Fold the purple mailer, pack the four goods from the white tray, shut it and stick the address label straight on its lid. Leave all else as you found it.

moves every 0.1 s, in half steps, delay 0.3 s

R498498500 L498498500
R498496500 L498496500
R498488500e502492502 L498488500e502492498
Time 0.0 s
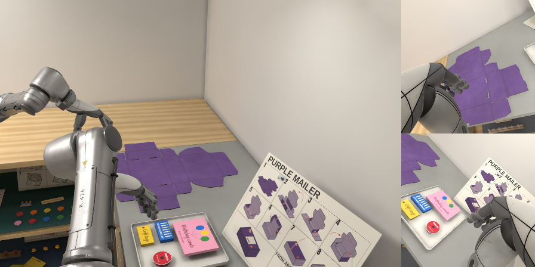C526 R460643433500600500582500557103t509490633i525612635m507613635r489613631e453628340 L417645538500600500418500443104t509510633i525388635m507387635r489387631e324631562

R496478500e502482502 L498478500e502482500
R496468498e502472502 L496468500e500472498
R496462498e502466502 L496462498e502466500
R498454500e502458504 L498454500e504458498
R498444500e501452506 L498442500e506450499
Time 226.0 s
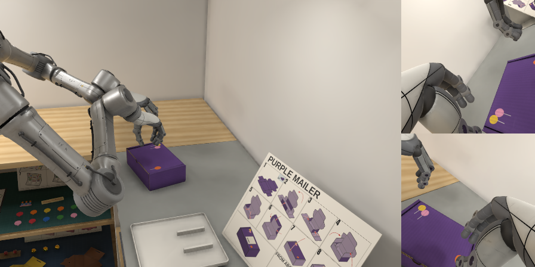C526 R458660569496599516584495553029t515528634i525574636m507574636r488575631e438647465 L450663616531595507407529523039t514477634i525422635m507421635r489421631e332619656

R579500379516508504500e431538453
R578506356516510500500e427534451
R572512335515514496500e421532450
R564516316511516491500e419526450
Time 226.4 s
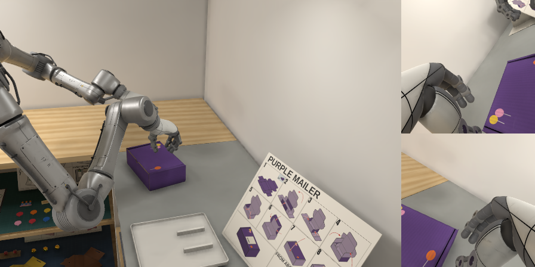C526 R472658553487596527586497551029t515528634i525574636m507574636r488575631e426656456 L450663616531595507407529523039t514477634i525422635m507421635r489421631e332619656

R552518303507518489500e417522450
R537518291504520486500e417516452
R520518281498522484500e415512452
R503516277494522481500e415506454
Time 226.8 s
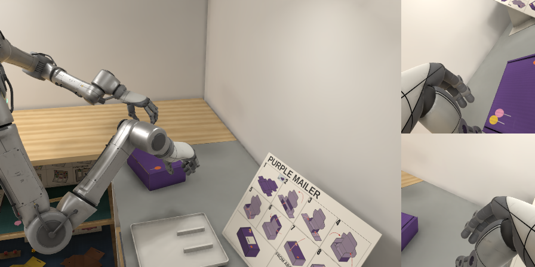C526 R489661515493592539590489542029t515528634i525574636m507574636r488575631e409662445 L451663616531595507407529523039t514477634i525422635m507421635r489421631e332619656

R486510279490522481500e414502458
R469504287486522480500e418498462
R458498298482522482500e424496465 L498498500
R448492312480522483500e429492467
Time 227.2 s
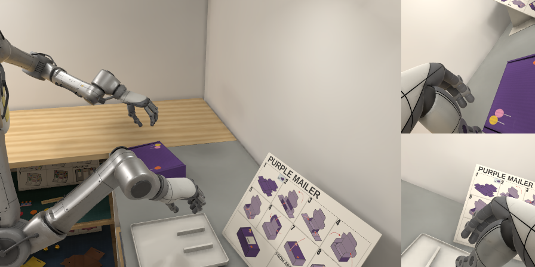C526 R493664470510592538593479528029t515528634i525574636m507574636r488575631e391665434 L451663616531595507407529523039t514477634i525422635m507421635r489421631e332619656

R444484330480520485500e437490472
R441482350479518487500e442488477
R445480373481514490500e452490480
R450480397483512492500e459490485
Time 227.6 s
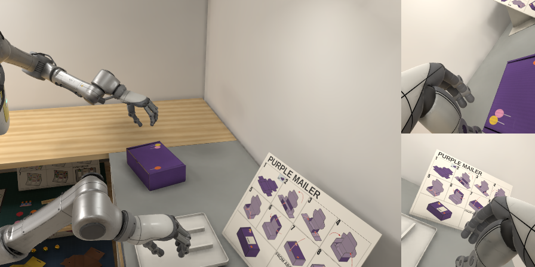C526 R485664428527593524593469517029t515528634i525574636m507574636r488575631e374664426 L451663616531595507407529523039t514477634i525422635m507421635r489421631e332619656

R457482420487510492500e469492488
R466484444489508495500e479494493
R480490467e489496495
R492494487e498498498
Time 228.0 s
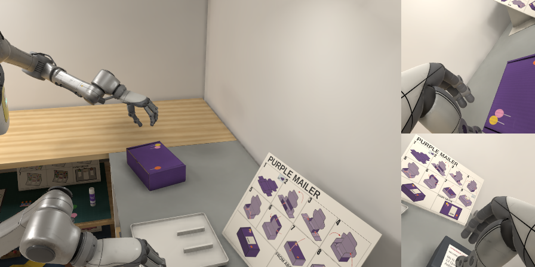C526 R474660402535593509592464512029t515528634i525574636m507574636r488575631e363661422 L451663616531595508407529523039t514477634i525422635m507421635r489421631e332619656

hold
hold
hold
hold
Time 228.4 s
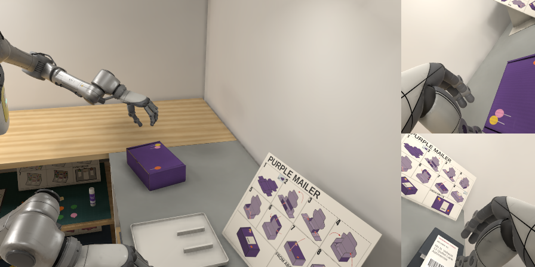C526 R471658396537593505592462511029t515528634i525574636m507574636r488575631e359660420 L451663616531595508407529523039t514477634i525422635m507421635r489421631e332619656

hold
R496498502
hold
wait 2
R492518499501500490500t500501500i500498500m500498500r500498500 L502498502499502508500
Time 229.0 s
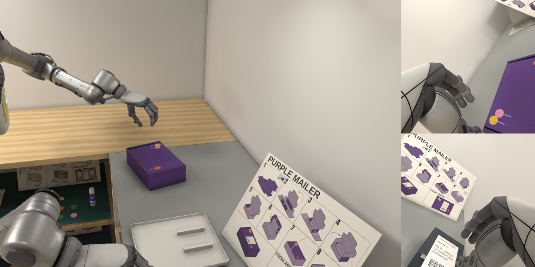C526 R471658396537593505592463511029t515528634i525574636m507574636r488575631e359660421 L451663616531595508407529523039t514477634i525422635m507421635r489421631e332619656

R486540496500500480500t501506499i500496499m500497499r500497500 L505496507498504518500
R481558494503500472500t500502500i500498500r500499500 L511492511497506528500
R479564493504500470500t500505499i500497499m500498499r500498500 L512492516496506532500
R479568493504500468500t500509498i500495499m500497499e456508551 L512492516498506534500
R480568496504500468500t500499500i501500500m500500501e464506544 L512492514498508534500
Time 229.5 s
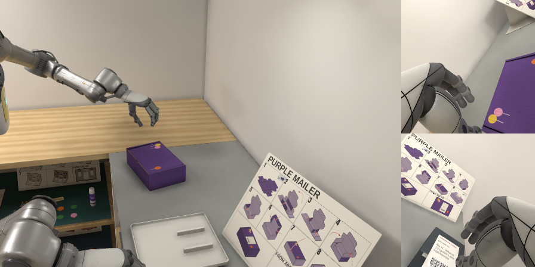C526 R470662396543590505589457511026t515530634i525572636m507572636r488573631e355662425 L451663616526596506406524525039t514477634i525422635m507421635r489421631e335614658

R489564495504500470500i500502501m500501501e480504532 L514494516498514530500
R502558496503500472500e498506520 L514494518499522524500
R520546500502500480500 L514498520502528516500
R534534504502500486500 L514500520503532510500
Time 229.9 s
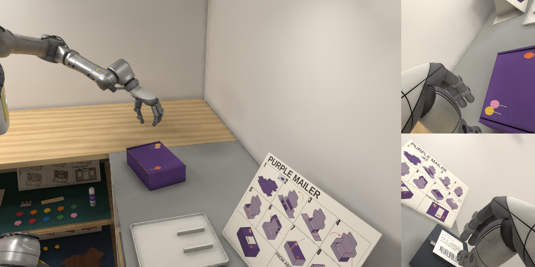C526 R467673395560580508579440511016t516536633i525568635m507569635r489571631e346664435 L453663619506600504404505528039t514477634i525422635m507421635r489421631e348599661

R540516505 L512502520503532506500
R538504505 L512500520502532504500
R524498503500500500500 L510500515502528502500
L507498511502520502500
